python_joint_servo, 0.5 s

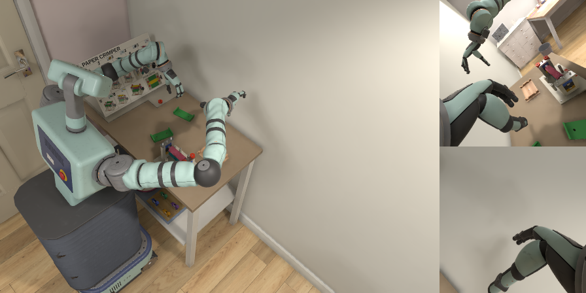R joints 107 81 -83 105 -140 51 -130, 649 -237 313, 47 7 -88, 87 13 48, 81, tips 13 -10 103, 18 89 104, 3 90 105. L joints 81 33 -28 91 119 -112 25, 524 19 262, 0 -2 -100, -22 97 -2, 31, tips 13 -18 105, 20 -61 105, 5 -61 105. Torso joints 196. Base. Camera -215 -893 1363, 49 40 -78, 72 -69 9
right.servo_j([1.864, 1.412, -1.457, 1.833, -2.439, 0.882, -2.275])
right.gripper.move(0.081)
right.move_thumb(0.013, -0.010, 0.103)
right.move_index(0.018, 0.089, 0.104)
right.move_middle(0.003, 0.090, 0.105)
left.servo_j([1.418, 0.571, -0.483, 1.590, 2.073, -1.954, 0.435])
left.gripper.move(0.031)
left.move_thumb(0.013, -0.018, 0.105)
left.move_index(0.020, -0.061, 0.105)
left.move_middle(0.005, -0.061, 0.105)
torso.move(0.196)
base.move(0.000, 0.000, 0.000)

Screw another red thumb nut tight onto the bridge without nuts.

right.servo_j([1.865, 1.408, -1.457, 1.830, -2.440, 0.883, -2.274])
left.servo_j([1.417, 0.571, -0.482, 1.586, 2.073, -1.954, 0.431])
left.gripper.move(0.030)
left.move_index(0.020, -0.062, 0.105)
left.move_middle(0.005, -0.061, 0.106)
base.move(0.003, 0.008, 0.042)
